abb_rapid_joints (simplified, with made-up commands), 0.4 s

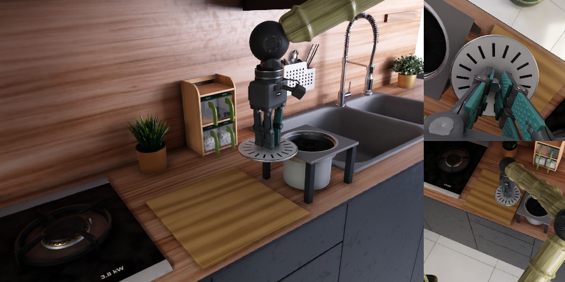R joints 136 28 37 97 -49 -64 43, 777 -180 191, 0 1 -100, 5 100 1, 14. Torso joints 638. Camera 370 449 507, 63 -67 -39, -74 -67 -6
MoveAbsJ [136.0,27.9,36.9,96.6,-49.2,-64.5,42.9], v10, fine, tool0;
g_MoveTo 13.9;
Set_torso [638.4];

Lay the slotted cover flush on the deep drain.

MoveAbsJ [139.5,36.4,32.5,98.5,-52.4,-66.8,37.1], v300, fine, tool0;
g_MoveTo 0.4;
